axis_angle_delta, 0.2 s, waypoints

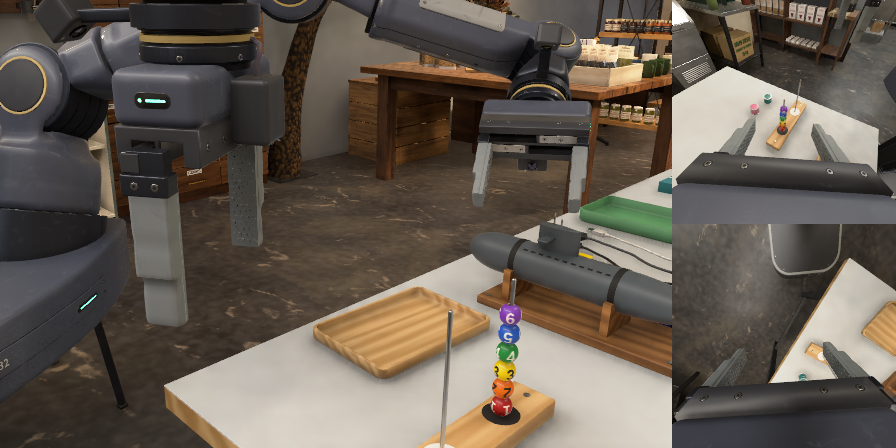R 444 -179 240, 0 0 -100, 0 100 0, 110. L 644 129 206, -7 -85 -52, -99 10 -3, 80. Camera 605 -528 396, -22 92 -33, 97 23 0

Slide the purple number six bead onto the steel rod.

done
